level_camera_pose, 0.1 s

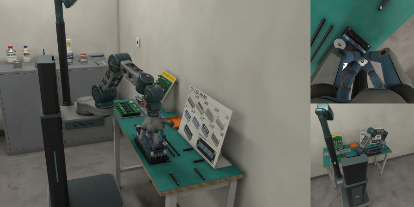R 6 694 1255, 0 100 0, -96 0 -30, 17, tips 0 -18 157, 19 0 157, 0 19 157, -18 0 157. Base. Camera 792, 1 36 93, 100 -3 0
R502674564500600500404500470017t500500500i500500500m500500500r500500500 B500500500

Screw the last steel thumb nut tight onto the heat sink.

R501673563500600499405500468003t500510495i484500492m500484492r515500492
